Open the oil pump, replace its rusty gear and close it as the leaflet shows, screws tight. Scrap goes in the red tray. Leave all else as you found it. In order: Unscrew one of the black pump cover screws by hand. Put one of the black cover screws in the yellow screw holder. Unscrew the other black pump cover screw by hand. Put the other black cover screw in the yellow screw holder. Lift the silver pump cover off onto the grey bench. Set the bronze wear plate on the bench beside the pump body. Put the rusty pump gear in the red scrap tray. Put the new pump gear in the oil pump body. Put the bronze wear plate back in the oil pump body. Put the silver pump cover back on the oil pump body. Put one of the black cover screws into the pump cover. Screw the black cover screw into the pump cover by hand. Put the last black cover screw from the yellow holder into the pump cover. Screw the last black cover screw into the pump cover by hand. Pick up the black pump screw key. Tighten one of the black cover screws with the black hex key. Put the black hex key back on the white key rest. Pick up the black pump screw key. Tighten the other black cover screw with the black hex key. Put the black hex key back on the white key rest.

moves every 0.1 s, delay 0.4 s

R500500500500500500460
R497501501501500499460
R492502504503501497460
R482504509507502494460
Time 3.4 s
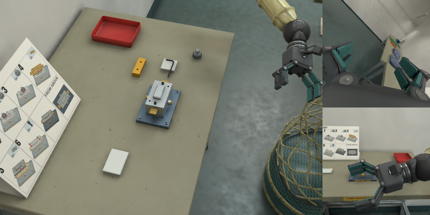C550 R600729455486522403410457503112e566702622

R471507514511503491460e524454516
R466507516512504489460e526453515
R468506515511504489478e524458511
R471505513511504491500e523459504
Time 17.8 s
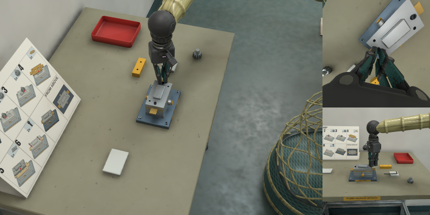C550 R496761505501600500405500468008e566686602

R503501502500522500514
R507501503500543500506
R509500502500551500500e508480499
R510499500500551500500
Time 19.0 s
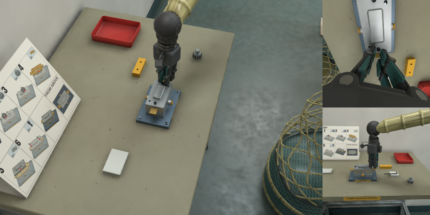C550 R502762504500600500428500569014e570677599

R493500506500448500500
R492500504500448500500
R491500502500448500500
R491500500500448500500e494515501
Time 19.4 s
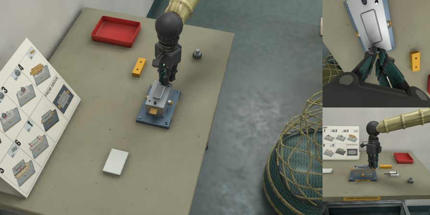C550 R502761504500600500427500569009e571675598

R491500498500449500500e494514499
R492500497500452501513e494515500
R497500499500484501500
R504500502500524501500
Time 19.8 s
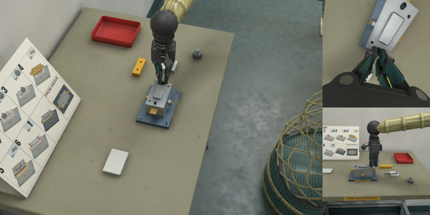C550 R498761505500600499400500497009e567684602

R509499501500546501493
R510499500500551500500
R509499499500551500500
R509500497500551500500
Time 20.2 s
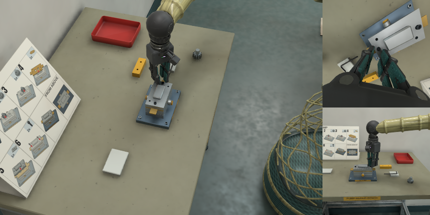C550 R496762505500600500409500459022e565688602

R509500496500551500500
R507499494500552500500
R506499493500552500486
R503499497500522500500
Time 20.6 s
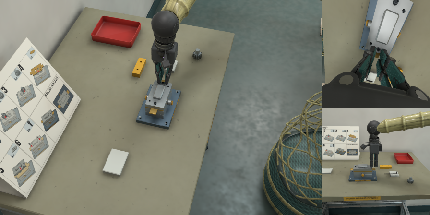C550 R500761505500600500405500533014e568681601

R498499503500478500500e498505506
R495500507500453500500
R493500506500448500500
R492500504500448500500
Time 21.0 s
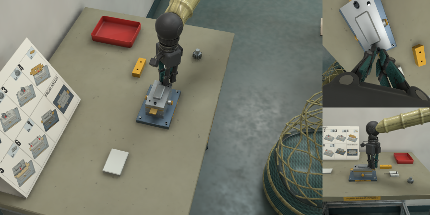C550 R503761502500600501451499587008e571674596

R491500502500448500500
R491500501500449500500
R491500499500449501500
R491500497500449501514
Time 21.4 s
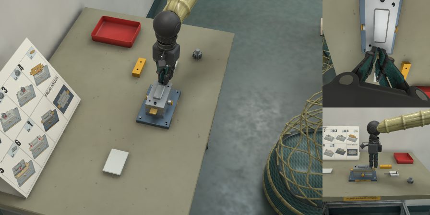C550 R500761505500600500408500539008e569678600

R496500498500475501500
R503500501500517500500
R508499502500544501494
R509499500500551501500
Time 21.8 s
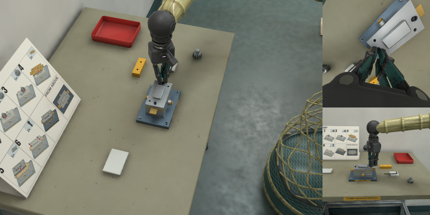C550 R496761505500600500407500464008e566687602

R510500499500551500500e508481496
R509500498500551500500e509479493
R509499496500551500500e508480491
R508499494500551500500e508481489
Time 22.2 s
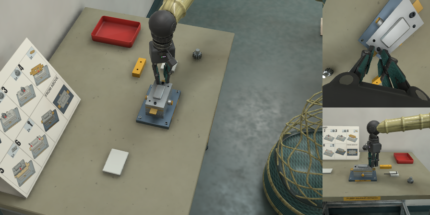C550 R498761505499600500400499491016e566686602

R506499494500551500500e508481487
R503499496500531500486
R499499501500490500500
R495500506500459500500
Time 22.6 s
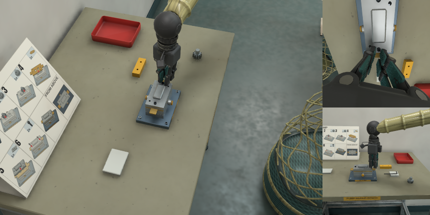C550 R502761504500600500422500563014e569678599

R493501507500449500500
R492501505500449500500
R491500502500449500500
R491500501500449500500
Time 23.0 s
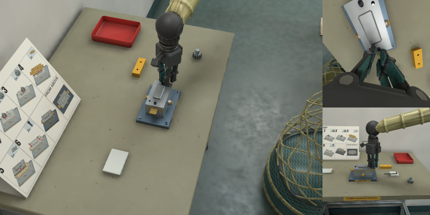C550 R502761503500600500434499575014e571674597

R491500499500449500500
R491500497500449500500
R493500496500456500500
R496500497500477501500
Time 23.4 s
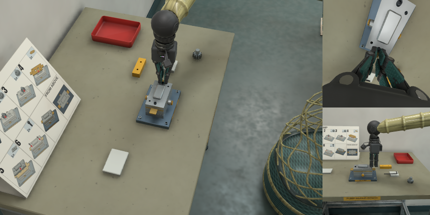C550 R499761505500600500400500507008e568683602

R499500499500493501500
hold
hold
R504500501500522500514
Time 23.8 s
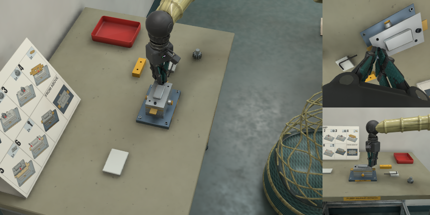C550 R495761504501600500418500443008e564690602

R508500503500543500506
R509500502500551500500
R509499500500551500500e508480497
R509499499500551500500e509477494
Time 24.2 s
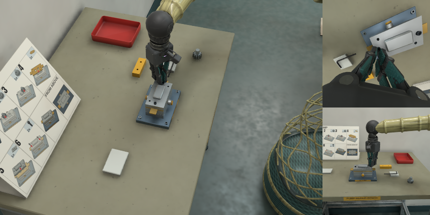C550 R495761504500600500416500445009e564690602

R510499497500551500500e508479493
R509500495500551500500
R507500494500552500500
R506500493500548500486
